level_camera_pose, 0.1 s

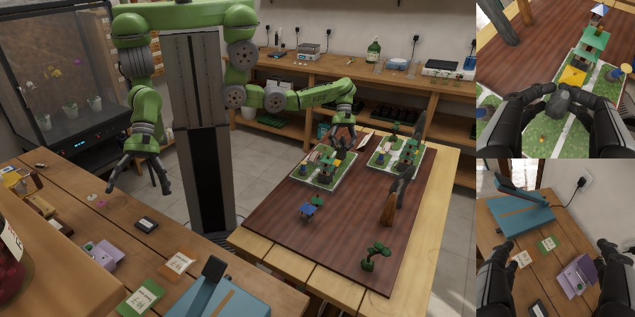R -291 493 621, -4 71 -70, -88 -36 -31, 126, tips 18 -74 147, 18 74 147, -18 74 147, -18 -74 147. L 406 669 1069, -9 80 -60, -99 0 15, 1, tips 18 11 142, 18 -6 141, -18 -22 146, -18 25 146. Base. Camera 793, -3 55 84, 100 5 0
R427623405496571430412464469126t500500500i500500500m500500500r500500500 L602667517491580440401500515001t500500500i500500500m500500500r500500500 B500500500

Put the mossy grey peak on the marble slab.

L602670517492580440401501514000m500518494r500482493
